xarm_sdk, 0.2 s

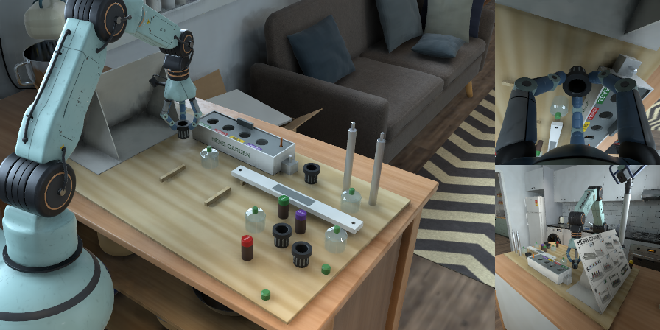R 526 110 90, 1 0 -100, 95 -33 1, 39, tips 0 -28 146, 23 14 146, -24 14 146. Base. Camera -524 -929 889, 67 51 -54, 60 -80 0
arm.set_servo_cartesian([526.1, 110.0, 90.2, 179.5, -0.4, 71.0])
arm.set_gripper_position(236)
arm.move_thumb(0.0, -28.0, 146.2)
arm.move_index(23.3, 13.6, 146.2)
arm.move_middle(-24.4, 13.8, 145.9)
base.move(0.0, 0.0, 0.0)

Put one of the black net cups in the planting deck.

arm.set_servo_cartesian([554.8, 100.3, 123.2, 179.6, -0.4, 71.0])
arm.set_gripper_position(148)
arm.move_thumb(0.0, -17.6, 142.6)
arm.move_index(10.4, 5.7, 141.1)
arm.move_middle(-11.3, 6.5, 140.6)
